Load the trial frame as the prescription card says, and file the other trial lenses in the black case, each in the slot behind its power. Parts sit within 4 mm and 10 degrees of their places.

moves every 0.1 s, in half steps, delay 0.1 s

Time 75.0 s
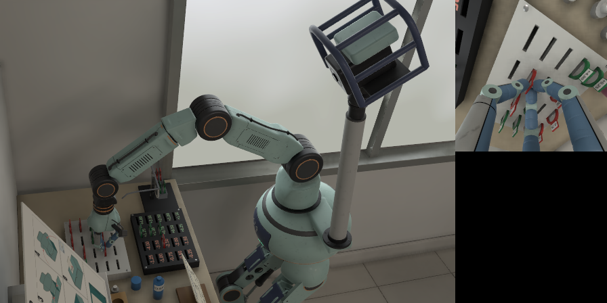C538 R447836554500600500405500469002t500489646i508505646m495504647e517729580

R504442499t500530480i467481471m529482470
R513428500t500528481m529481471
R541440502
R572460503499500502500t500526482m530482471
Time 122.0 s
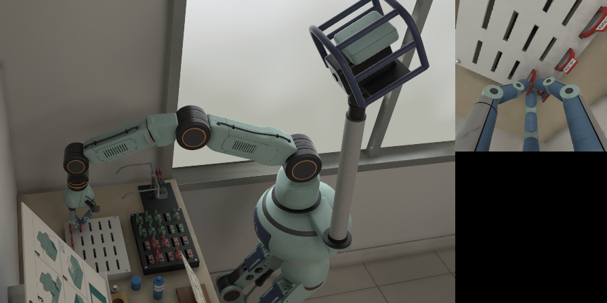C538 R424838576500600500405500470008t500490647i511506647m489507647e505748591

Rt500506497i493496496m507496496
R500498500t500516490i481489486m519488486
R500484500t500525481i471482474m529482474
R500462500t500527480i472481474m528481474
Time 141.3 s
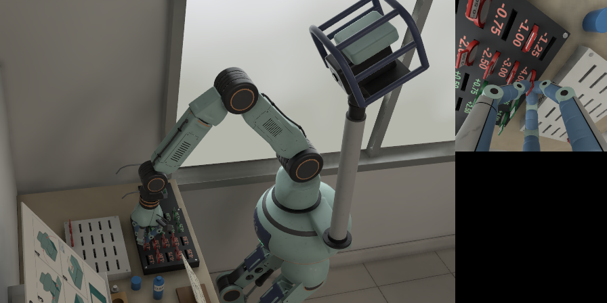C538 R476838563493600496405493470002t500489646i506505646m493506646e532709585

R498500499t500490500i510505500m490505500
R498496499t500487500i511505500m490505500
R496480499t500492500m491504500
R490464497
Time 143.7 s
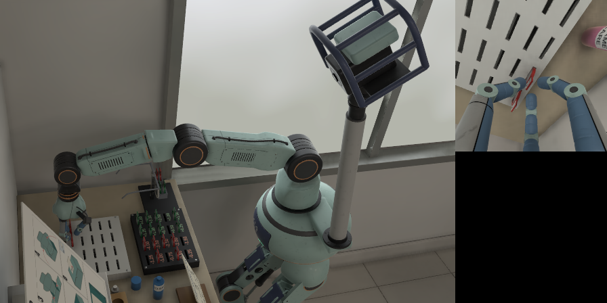C538 R421837560500600500405500470017t500485647i515509647m485509647e503759583

R500512500t500505500i495497500m505497500
Rt500505500i495497500
Rt500506500i495497500m505497500
Rt500505500i495497500m505497500
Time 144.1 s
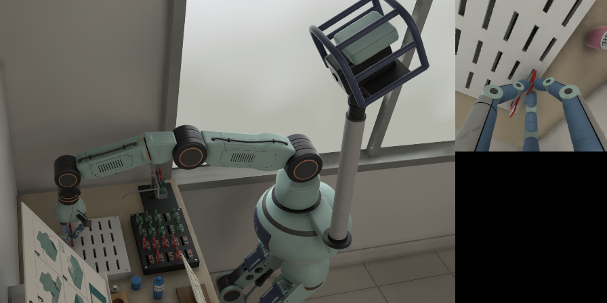C538 R421837560500600500405500470007t500490647i510507648m489507648e503760583

Rt500501499i498498499m502499499
R500498500t500511493i486491490m514491490
R500484500t500521486i475484479m525484479
R500464500t500528480i469481471m530481472
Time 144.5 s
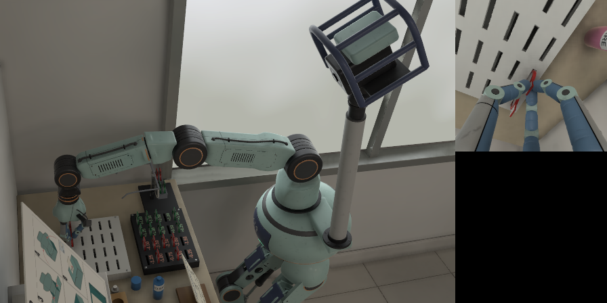C538 R421836560500600500405500470000t500491646i506505645m494505645e503759583

R506438500i472481474m527482475
R515424498m528482474
R543438497i473481475
R571464495500500500500
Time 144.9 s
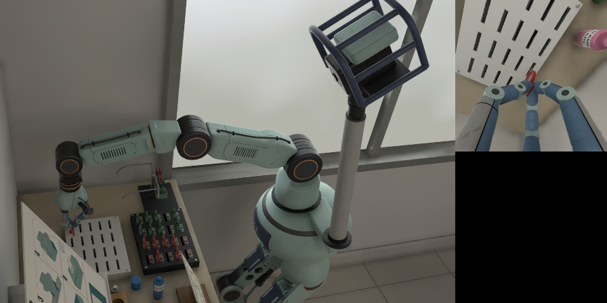C538 R425823560500600499405499470000t500492646i505505645m495505645e508745584

R588480492499500502500t500526482i472482473
R601492491
R609498492500500500500
R611500492500500500500
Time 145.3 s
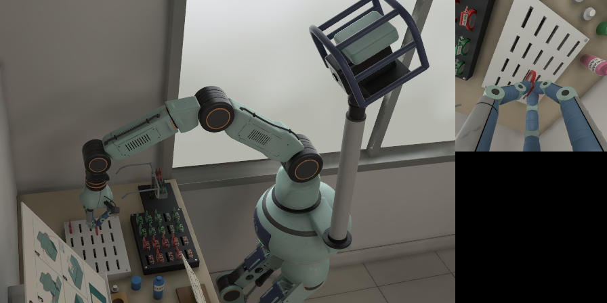C538 R447820558497600499405497470000t500492646i505505645m495505645e522720584

R609500492500500500500
R607500491498500499500
R609500492498500499500
R609500492499500502500
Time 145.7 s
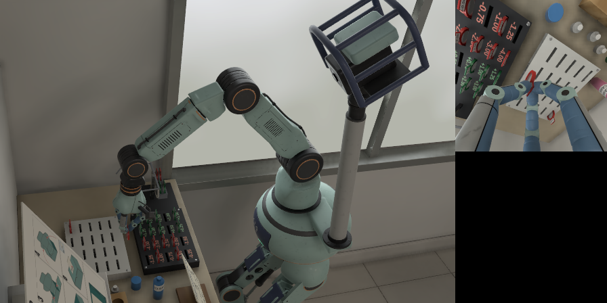C538 R473820556495600498405495470000t500492646i505505645m495505645e536706585

R610502490
R609506492
R585524495498500499500
R551550497
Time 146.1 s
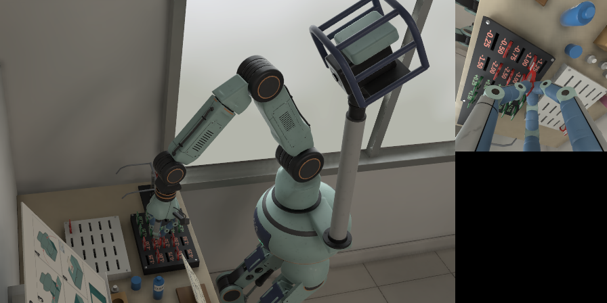C538 R493823554494600497405493470000t500492646i505505645m495505645e548698586

R524556497
R507542498
R502526501
hold
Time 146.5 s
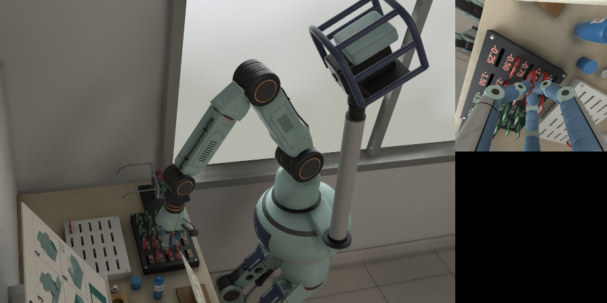C538 R496832554495600497405494470000t500492646i505505645m495505645e544701583

hold
R498500499
R499504497
R499510497
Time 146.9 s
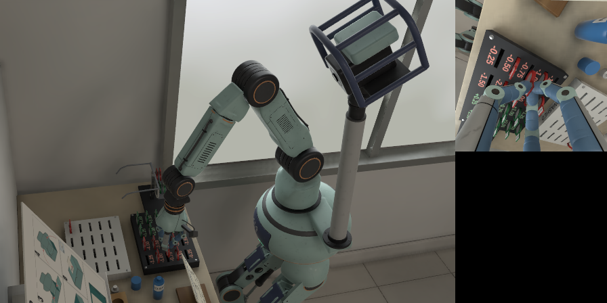C538 R496833554495600497405494470000t500492646i505505645m495505645e544701583

R500516500
R500518500
R500520500
R500522500
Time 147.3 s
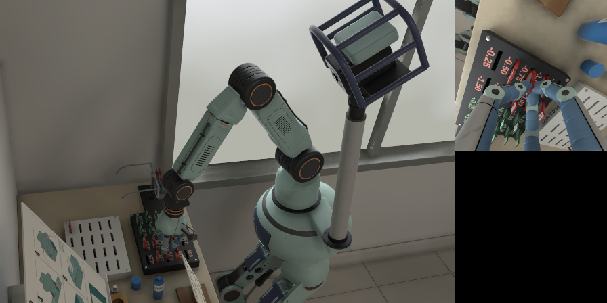C538 R496837554495600497405494470000t500492646i505505645m495505645e541703582

R500514500
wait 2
Rt500520487i477485481m522485481
Rt500507496i492495495m508495495
Rt500499500i501500500m499500500
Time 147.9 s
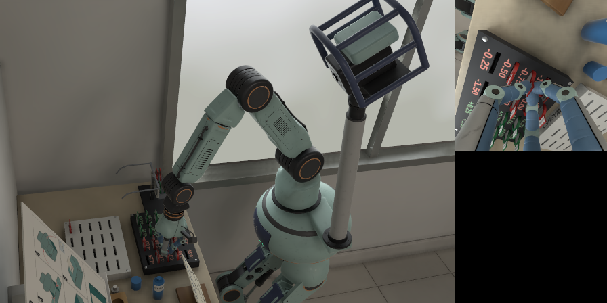C538 R496838554495600497405494470000t500492646i505505645m495505645e540704581

R498500499t500497500i503501500m497502500
Rt500495500i504502500m496502500
R496498499t500489500i509504501m491504501
R496480499t500488500i511504501m491504501
